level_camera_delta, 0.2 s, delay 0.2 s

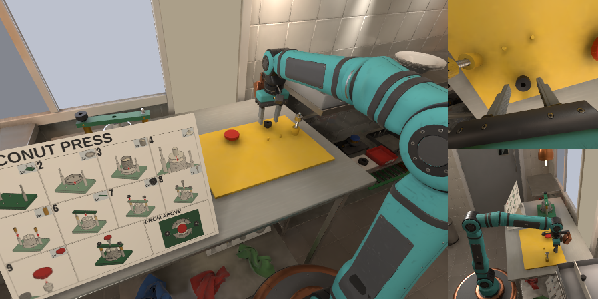R 179 488 769, 0 100 0, -96 0 -29, 54. Base. Camera 533, 1 64 77, 100 -1 0

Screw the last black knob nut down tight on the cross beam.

R500512500 B500500500
